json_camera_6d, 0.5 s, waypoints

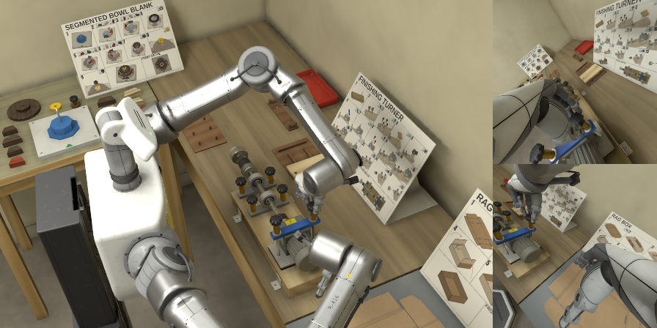R 211 272 1542, -16 70 70, 76 -37 54, 104, tips 9 -10 133, 25 112 135, 6 113 135, -11 113 131. L 183 112 1778, 9 74 67, 29 63 -73, 22, tips 15 -29 134, 27 -67 135, 7 -69 135, -11 -47 60. Base. Camera 1492, -9 -74 -66
{"right": {"position": [0.211, 0.272, 1.542], "rotation": [-0.635, -0.615, 0.467, 0.756, -0.370, 0.540], "gripper": 0.104, "thumb": [0.009, -0.010, 0.133], "index": [0.025, 0.112, 0.135], "middle": [0.006, 0.113, 0.135], "ring": [-0.011, 0.113, 0.131]}, "left": {"position": [0.183, 0.112, 1.778], "rotation": [0.955, -0.253, 0.157, 0.285, 0.625, -0.726], "gripper": 0.022, "thumb": [0.015, -0.029, 0.134], "index": [0.027, -0.067, 0.135], "middle": [0.007, -0.069, 0.135], "ring": [-0.011, -0.047, 0.060]}, "base": [0.000, 0.000, 0.000]}

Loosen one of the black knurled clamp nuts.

{"right": {"position": [0.211, 0.271, 1.542], "rotation": [-0.635, -0.615, 0.468, 0.756, -0.370, 0.540], "gripper": 0.104, "thumb": [0.009, -0.010, 0.133], "index": [0.025, 0.112, 0.135], "middle": [0.007, 0.113, 0.135], "ring": [-0.011, 0.113, 0.131]}, "left": {"position": [0.182, 0.113, 1.777], "rotation": [0.232, -0.662, 0.713, 0.969, 0.094, -0.228], "gripper": 0.008, "thumb": [0.015, -0.049, 0.128], "index": [0.024, -0.056, 0.132], "middle": [0.006, -0.058, 0.130], "ring": [-0.011, -0.047, 0.060]}, "base": [0.000, 0.000, 0.000]}
